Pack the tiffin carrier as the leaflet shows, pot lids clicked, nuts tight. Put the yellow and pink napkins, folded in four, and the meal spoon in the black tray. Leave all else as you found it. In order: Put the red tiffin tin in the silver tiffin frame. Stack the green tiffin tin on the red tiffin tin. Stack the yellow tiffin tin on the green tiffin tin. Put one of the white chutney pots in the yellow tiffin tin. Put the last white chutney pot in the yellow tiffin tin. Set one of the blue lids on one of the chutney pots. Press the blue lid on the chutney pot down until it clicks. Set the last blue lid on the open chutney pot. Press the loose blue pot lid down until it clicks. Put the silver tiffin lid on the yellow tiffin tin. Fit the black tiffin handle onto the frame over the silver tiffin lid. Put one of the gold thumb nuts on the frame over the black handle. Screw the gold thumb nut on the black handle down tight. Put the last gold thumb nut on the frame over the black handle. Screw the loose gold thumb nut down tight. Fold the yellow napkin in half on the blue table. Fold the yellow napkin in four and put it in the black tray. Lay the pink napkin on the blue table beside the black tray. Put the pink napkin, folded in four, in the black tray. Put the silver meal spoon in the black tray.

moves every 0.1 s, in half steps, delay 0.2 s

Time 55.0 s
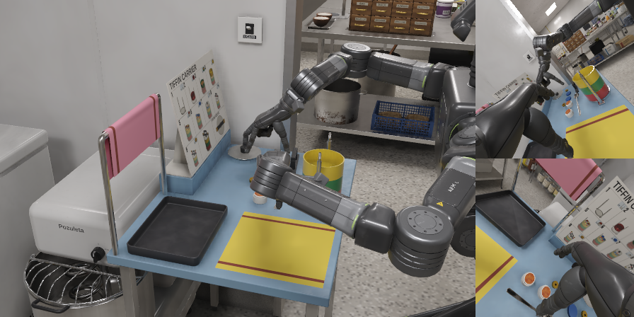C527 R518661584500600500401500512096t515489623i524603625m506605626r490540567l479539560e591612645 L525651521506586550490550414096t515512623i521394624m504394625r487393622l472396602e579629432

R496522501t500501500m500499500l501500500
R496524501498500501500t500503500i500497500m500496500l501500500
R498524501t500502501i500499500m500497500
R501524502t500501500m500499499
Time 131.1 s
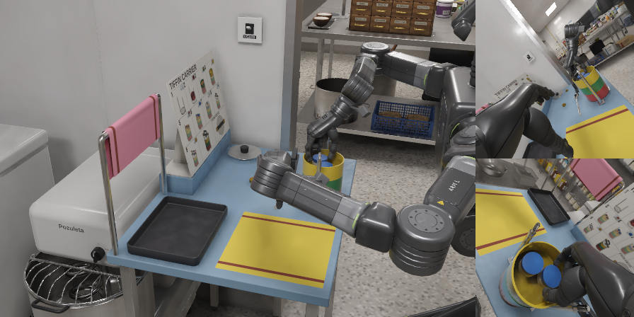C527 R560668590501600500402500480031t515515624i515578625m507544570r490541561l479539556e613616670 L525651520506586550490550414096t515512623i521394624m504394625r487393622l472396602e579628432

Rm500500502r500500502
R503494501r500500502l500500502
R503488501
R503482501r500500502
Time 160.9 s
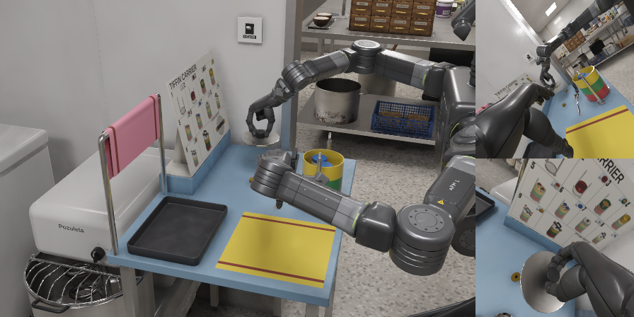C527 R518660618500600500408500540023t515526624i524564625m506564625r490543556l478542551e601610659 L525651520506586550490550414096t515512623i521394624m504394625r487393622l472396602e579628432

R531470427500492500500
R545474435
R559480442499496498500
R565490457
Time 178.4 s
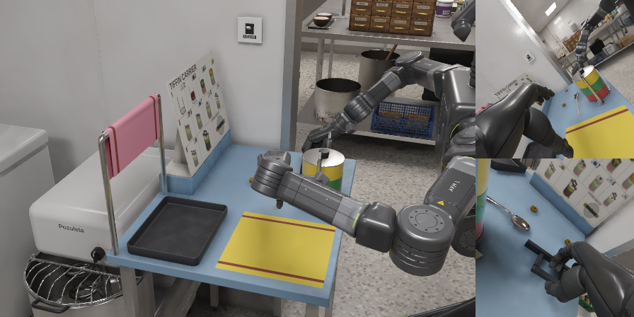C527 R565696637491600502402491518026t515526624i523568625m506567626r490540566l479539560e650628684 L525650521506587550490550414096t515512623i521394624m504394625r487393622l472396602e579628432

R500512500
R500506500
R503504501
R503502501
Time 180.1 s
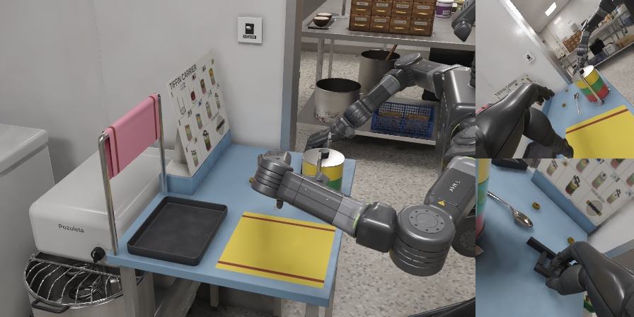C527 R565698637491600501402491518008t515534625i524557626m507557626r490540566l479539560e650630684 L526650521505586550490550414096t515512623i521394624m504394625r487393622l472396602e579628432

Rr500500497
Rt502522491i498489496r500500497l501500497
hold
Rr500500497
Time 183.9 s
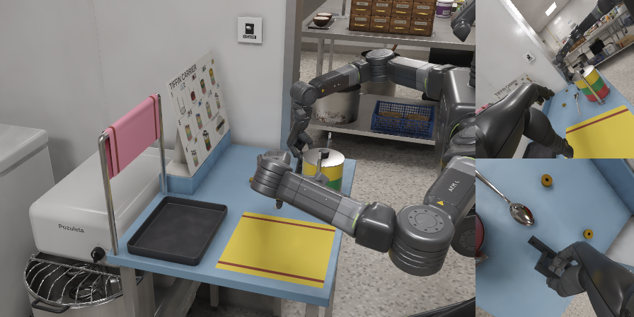C527 R559691638562577488424563514006t515535624i523557625m506557625r490543556l478542551e618623673 L525651521506587550490550414096t515512623i521394624m504394625r487393622l472396602e579628432

R493496503496500480500
R492496501497500477500
R492498501497500477500
R490498502496500480500
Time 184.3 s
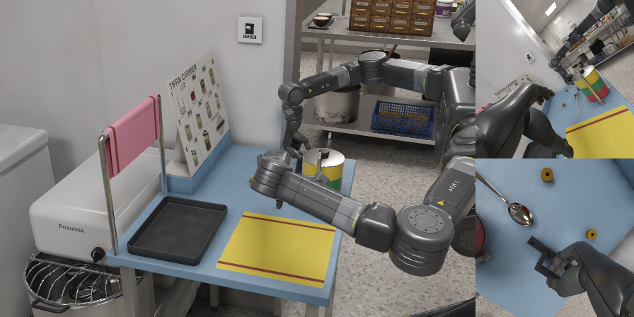C527 R557691639573566486435575512006t515535624i523557625m506557625r490543556l478542551e611624668 L525651521506587550490550414096t515512623i521394624m504394625r487393622l472396602e579628432

R491498504496500480500
R493498503496500480500
R493500503497498482500
R493500503498498484500
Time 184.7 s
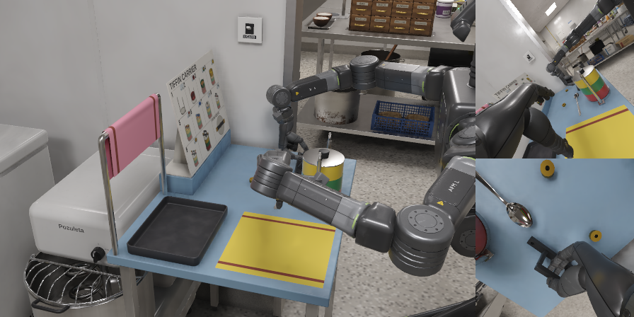C527 R555690639583554484447584510006t515535624i523557625m506557625r490543556l478542551e603626661 L525651521506587550490550414096t515512623i521394624m504394625r487393622l472396602e579628432

R494498502497500488500
R498498501499500492500
R501498502499500496500
hold
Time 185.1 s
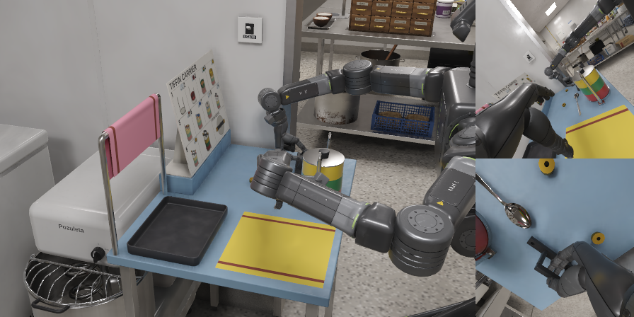C527 R554690639588545484455589508006t515535624i523557625m506557625r490543556l478542551e598628655 L525651520506586550490550414096t515512623i521394624m504394625r487393622l472396602e579628432

R503498501
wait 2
Rt501511497i499495498m500495498
Rt500501500i500499500m500499500
Rt500499500i500501500m500501500
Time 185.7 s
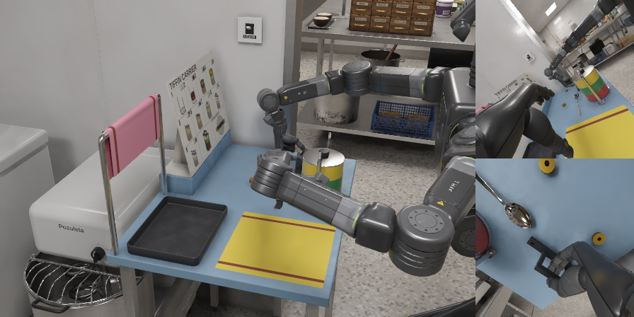C527 R554690639588545484456589508006t515535624i523557625m506557625r490543556l478542551e598628655 L525651520506586550490550414096t515512623i521394624m504394625r487393622l472396602e579628432

Rt500499500i500502500m500502500
Rt500499499i500502499m500502499
Rt500498500i500503500m500503500
Rt500496500i500503500m500503500
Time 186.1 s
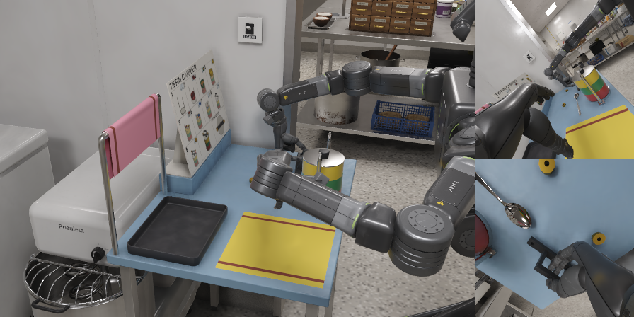C527 R554690639588545484456589508011t515533625i523559625m507559625r490543556l478542551e598628655 L525651520506586550490550414096t515512623i521394624m504394625r487393622l472396602e579628432

R503498501t500497500m500503500r500499501l500499501
Rr500500503l500500502
Ri500501500r500500503l500500503
Rr500499503l500499502
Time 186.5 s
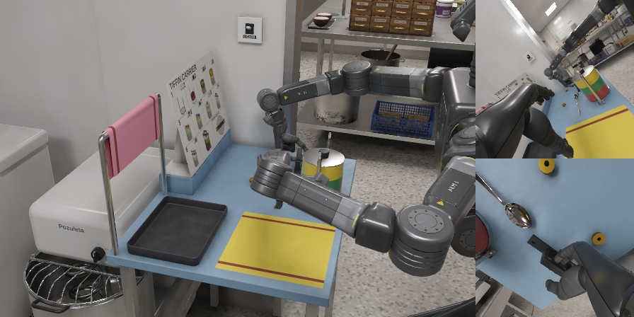C527 R554690639588545484456589508018t515530624i523562625m507563625r490542557l478541552e598628655 L525651521506586550490550414096t515512623i521394624m504394625r487393622l472396602e579628432

Rt500501500r500497504l501498505
Rr500497504
Rr500499504l500500503
Rr500500502l500500502
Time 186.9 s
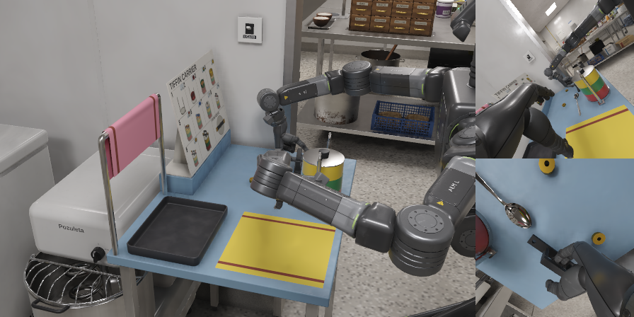C527 R554690639588545484456589508018t515530624i523563625m507563625r490540562l478539557e598628655 L525651521506586550490550414096t515512623i521394624m504394625r487393622l472396602e579628432

Rr500500502
R501498502r500500502
R499498503l501500501
R494498502
R493496503
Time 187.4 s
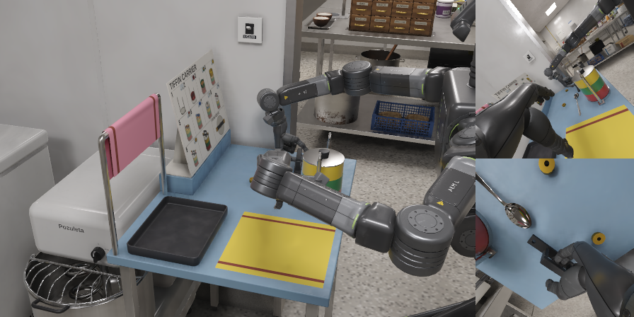C527 R554690639588545484456589508017t515531624i523563625m507563625r490540565l478539559e597628655 L525651521506586550490550414096t515512623i521394624m504394625r487393622l472396602e579628432

R493496503
R494498500
R494498502
R493498503
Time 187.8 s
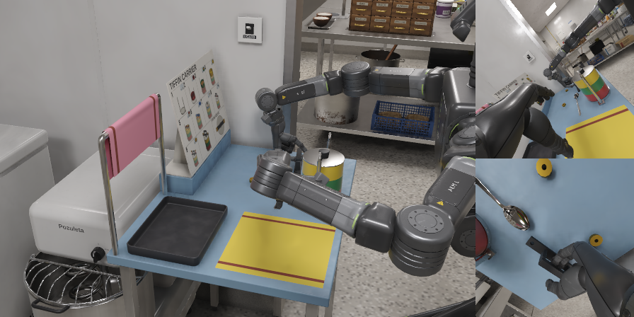C527 R552690640588545484456589508017t515531624i523563625m507563625r490540566l479539559e596628652 L525651520506586550490550414096t515512623i521394624m504394625r487393622l472396602e579628432

R493498503
R493500503
R494500502
R494500502
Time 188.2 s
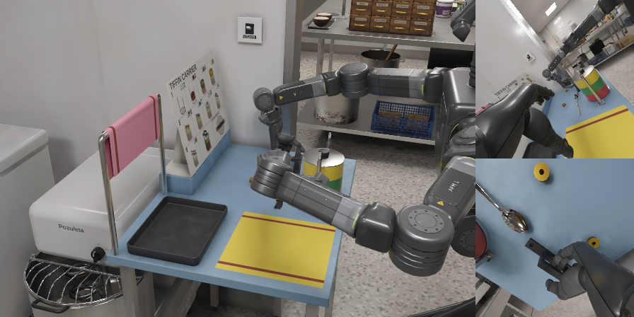C527 R550690640588545484456589508017t515531624i523563625m507563625r490540566l479539559e594628650 L525651520506586550490550414096t515512623i521394624m504394625r487393622l472396602e579628432

hold
R499498503
hold
hold
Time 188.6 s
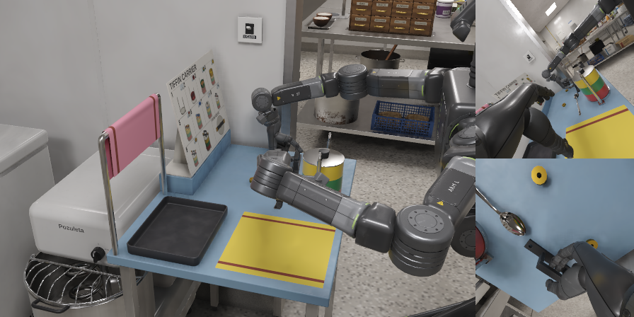C527 R549690640588545484456589508017t515531624i523563625m507563625r490540566l479539559e593629648 L525651520506586550490550414096t515512623i521394624m504394625r487393622l472396602e579628432

hold
R503498501502500506500t500499500i500501500m500501500
R503496501503500514500t500497500i500502500m500503500
R505494502505500524500
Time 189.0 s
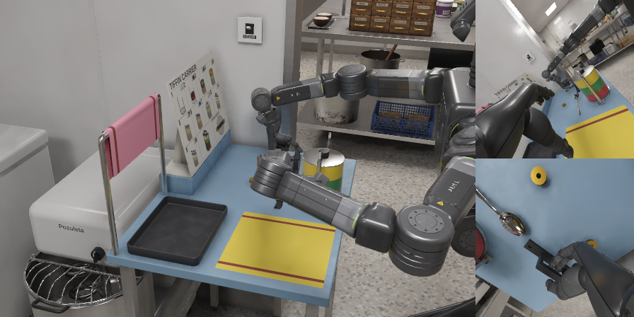C527 R548690640588545484455589508017t515531624i523563625m507563625r490540566l479539559e593628649 L525651520506586550490550414096t515512623i521394624m504394625r487393622l472396602e579628432

R505494502506500530500t500497500i500503500
R507494501504500533500m500502500
R505494502504500533500t500498500i500502500
R506494500506502530500
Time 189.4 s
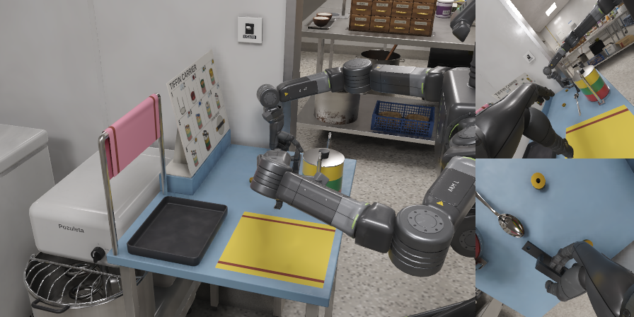C527 R548690641578560486441580511023t515527624i523566625m507566625r490540566l479539559e602625660 L525650521506586550490550414096t515512623i521394624m504394625r487393622l472396602e579628432

R506496500506502530500i500501500m500501500
R506496500504500533500e545486538
R507496501504500533500t501499500i500501500m500501500
R506496500506500532500
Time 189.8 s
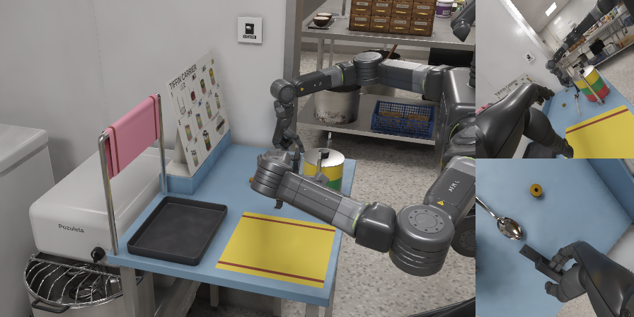C527 R549690640563577489424564514026t514526624i523567625m507568625r490540566l479539559e612622669 L525651520506586550490550414096t515512623i521394624m504394625r487393622l472396602e579628432

R506496500506500530500i500501500m500501500
R506498500506500530500t500499500
R506498500506500532500i500501500
R506500500506500532500
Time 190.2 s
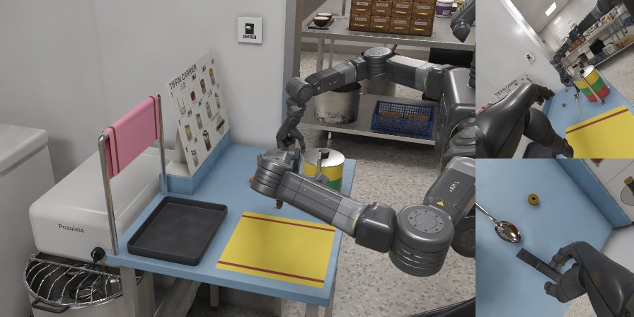C527 R549690641543590492412544516028t515525624i523568625m507569625r490540566l479539559e621621675 L525650521506586550490550414096t515512623i521394624m504394625r487393622l472396602e579629432

R507500501504500533500
R509504501504500531500
R508506499506500530500
R508506499506500532500
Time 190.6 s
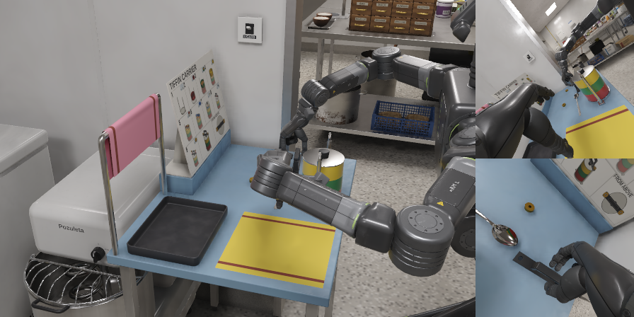C527 R549690641521598496404521518029t515525624i523569625m507569625r490540566l479539559e630623679 L525651521506586550490550414096t515512623i521394624m504394625r487393622l472396602e579629432

R508506499506500532500
R508504499505500528500
R506504498503500525500
R504504500503500518500
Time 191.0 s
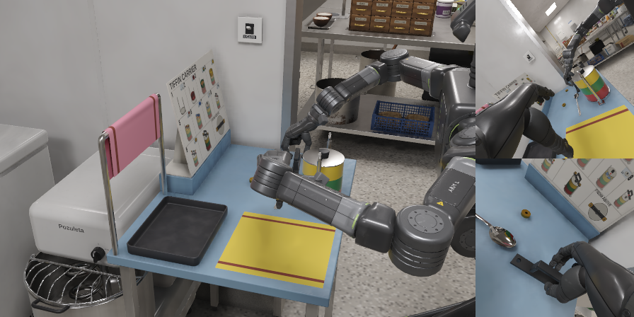C527 R549692641499600500402499518029t515525624i523569625m507569625r490540566l479539559e638626682 L525651521506586550490550414096t515512623i521394624m504394625r487393622l472396602e579629432

R503502501503500514500
hold
hold
R502498499
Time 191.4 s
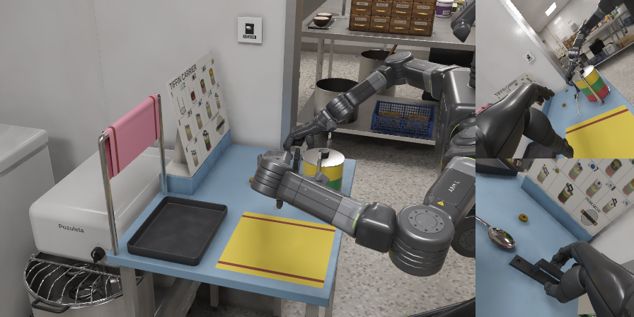C527 R549693641486599503403486518029t515525624i523569625m507569625r490540566l479539559e641628682 L525650521506587550490550414096t515512623i521394624m504394625r487393622l472396602e579629432

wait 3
Rt500503500i500498500m500497500
Rt500505500i500496500m500495500
Ri500496500
Rt500504500i500496500m500495500
Rt500504500i500496500m500495500
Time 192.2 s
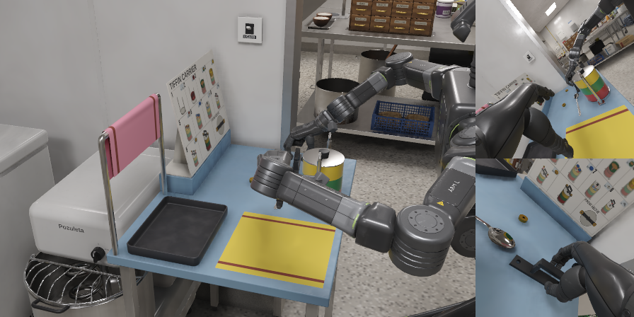C527 R549693640486599503403486518023t515528624i523566625m507565625r490540566l479539559e641628682 L525650521506587550490550414096t515512623i521394624m504394625r487393622l472396602e579629432

Rt500504500i500496500m500495500
Rt500504500i500495500m500495500
Rt500504500i500495500m500495500
Rt500504500i500495500m500495500
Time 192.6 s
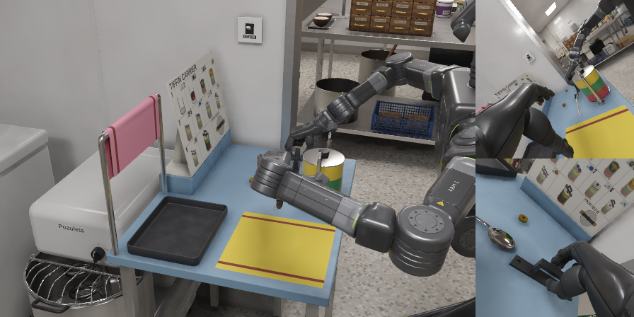C527 R549693640486599503403486518013t515533624i523562625m507560625r490540566l479539559e641628682 L525650521506587550490550414096t515512623i521394624m504394625r487393622l472396602e579629432

Rt500504500i500495500m500495500
Rt500504500i500495500m500495500
Rt500502499i500499499m499499499
Rt500508497i499497498m499498498r500501499l500500499
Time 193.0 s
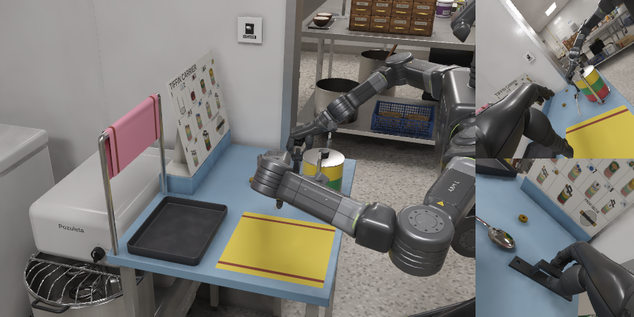C527 R549693640486599503403486518004t515536625i524557626m507554626r490540566l479539559e641628682 L525651521506587550490550414096t515512623i521394624m504394625r487393622l472396602e579629432

Rt501513495i499495497m499496497r500500497l500500497
Rt501513495i499494498m500495497
Rt502510497i499494498m500495498r500500497
Rt501506498m500496498r500500497l501501498
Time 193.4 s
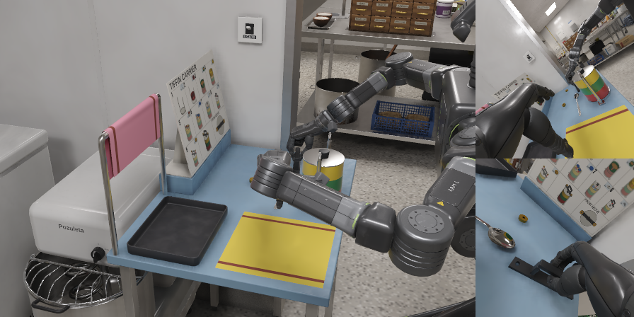C527 R549693640486599503403486518000t515542622i523554624m506551624r490540564l479539557e641628682 L525651521506587550490550414096t515512623i521394624m504394625r487393622l472396602e579629432

Rt501507498l501501498
Rr500500497l501501498
Rl500500498
Rm499496498r500501497l500500498
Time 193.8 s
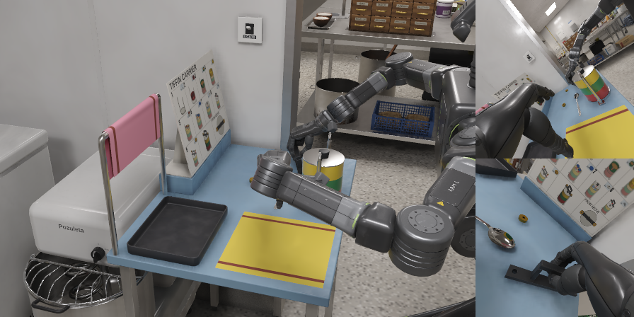C527 R549693640486599503403486518000t516543622i523553624m506551624r490540561l479540555e641628682 L525651521506587550490550414096t515512623i521394624m504394625r487393622l472396602e579629432

R503494501t501508497l500500498
R503492501l500501498
R500492500r499501499
R500492500
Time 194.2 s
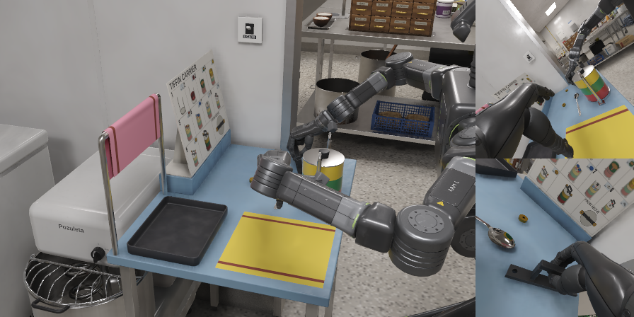C527 R550693641486599503403486518000t516544622i523553624m506550624r490541558l479540552e641628682 L525651521506587550490550414096t515512623i521394624m504394625r487393622l472396602e579629432

R502492499r500501499l500501499
R503492501i499496499r500501499
R503494501
Rr500502499
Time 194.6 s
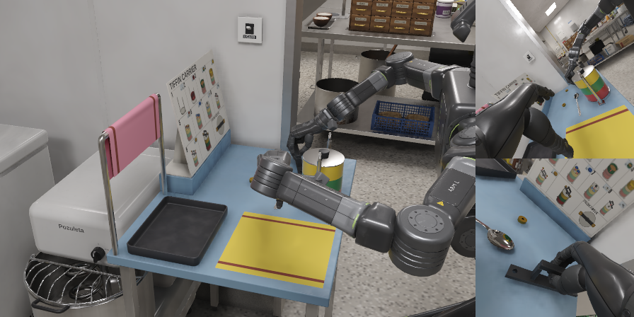C527 R549691640486599503403486518000t516544622i523553624m506550624r490542557l478542551e641628682 L525651521506587550490550414096t515512623i521394624m504394625r487393622l472396602e579629432

Rm500496498
hold
hold
R502490499
R502480499
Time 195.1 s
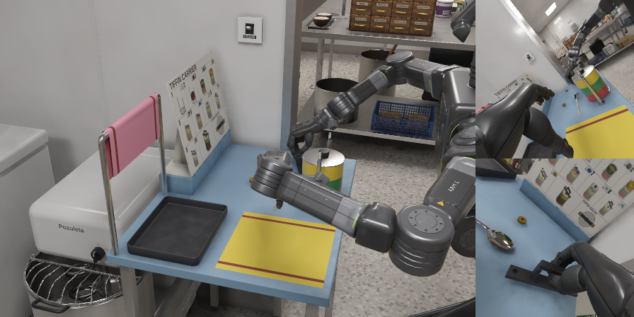C527 R549691641486599503403486518000t516544622i523553625m506550624r490543556l478542551e641627682 L525651521506587550490550414096t515512623i521394624m504394625r487393622l472396602e579629432

R500470500
R500466500
R502458499499502503500
R503448497498502505500e510478504
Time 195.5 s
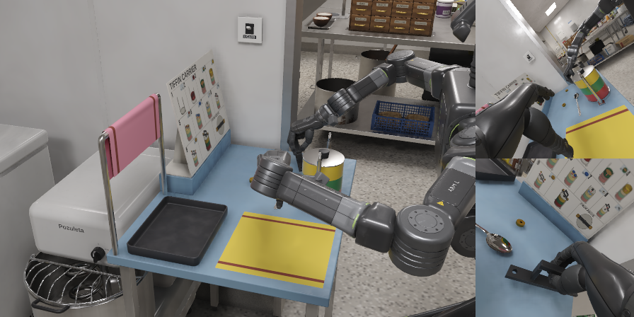C527 R549686640486599503403486518000t516544622i523553625m506550624r490544556l478542551e642626683 L525650521506587550490550414096t515512623i521394624m504394625r487393622l472396602e579629432

R503438497499504507500m500495498
R504432494499506509500
R504428494499508509500
R504430494497508510500
